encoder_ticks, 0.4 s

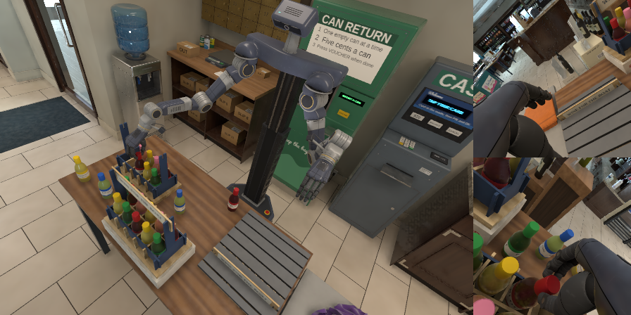R joints 26 51 -26 47 23 -57 -9, 690 -335 174, 1 -3 -100, 100 0 1, 19, tips 16 27 124, 24 62 125, 6 61 125, -10 43 56, -22 42 51. L joints 80 32 -37 118 46 -91 -14, 424 410 347, 24 1 -97, -97 -4 -24, 96, tips 15 12 123, 21 -106 124, 4 -106 125, -13 -107 122, -28 -104 102. Torso joints 786. Base. Camera 1110 487 1013, -63 -38 -67, -63 76 15
2341,2624,1753,2584,2313,1401,1949,19,16,27,124,24,62,125,6,61,125,-10,43,56,-22,42,51,2961,2407,1629,3388,2576,1011,1889,96,15,12,123,21,-106,124,4,-106,125,-13,-107,122,-28,-104,102,786,0,0,2048

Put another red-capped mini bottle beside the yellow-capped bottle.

2335,2611,1755,2549,2314,1447,1936,4,17,49,117,22,50,121,6,50,121,-10,43,56,-22,42,51,2961,2407,1629,3388,2577,1011,1888,96,15,12,123,21,-106,124,4,-106,125,-13,-107,122,-28,-104,102,786,0,0,2048
